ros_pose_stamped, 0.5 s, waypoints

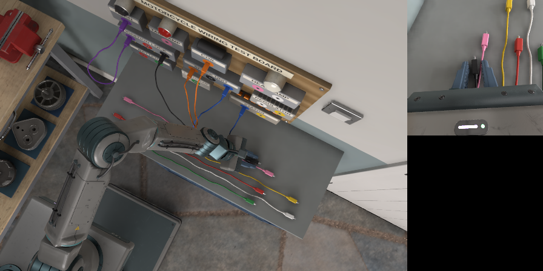R 581 -352 18, 15 -73 -66, -98 -21 1, 23. Base. Camera 398 -256 1335, 14 7 -99, 45 -89 0
pose: {position: {x: 0.5808, y: -0.3517, z: 0.0175}, orientation: {x: 0.711, y: -0.571, z: 0.315, w: 0.262}}
gripper: {position: 0.0230}
base: {forward: 0.0000, left: 0.0000, turn_left: 0.000}

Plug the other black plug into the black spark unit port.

pose: {position: {x: 0.5814, y: -0.3512, z: 0.0181}, orientation: {x: 0.713, y: -0.568, z: 0.316, w: 0.261}}
gripper: {position: 0.0000}
base: {forward: 0.0000, left: 0.0000, turn_left: 0.001}
